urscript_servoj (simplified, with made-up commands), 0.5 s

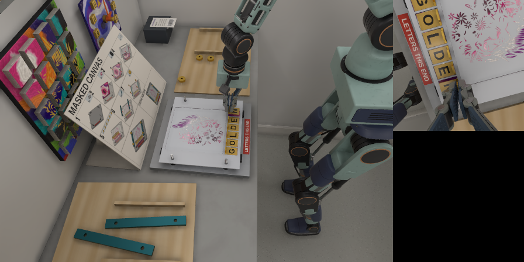R joints 0 31 14 121 -25 29 -55, 442 64 75, 4 -7 -100, 100 -2 5, 3. Torso joints 426. Base. Camera 435 742 799, 12 -61 -78, -99 -11 -6
servoj([0.0085, 0.5401, 0.2508, 2.1169, -0.4330, 0.5084, -0.9666])
rq_move(250)
set_torso([0.426])
set_base([0.000, 0.000, 0.0000])

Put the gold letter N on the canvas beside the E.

servoj([0.0021, 0.5504, 0.2433, 2.1168, -0.4394, 0.4987, -0.9594])
rq_move(255)
set_base([0.000, 0.000, 0.0001])
